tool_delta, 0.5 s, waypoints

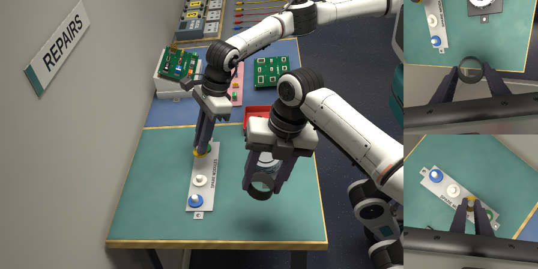R -117 691 738, -35 92 -14, -39 -1 92, 16. L 26 639 539, -31 95 1, 95 31 -2, 57. Camera 773, -11 66 75, 99 16 0

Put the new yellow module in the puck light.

R415436444506500487484 L500500500500500500490
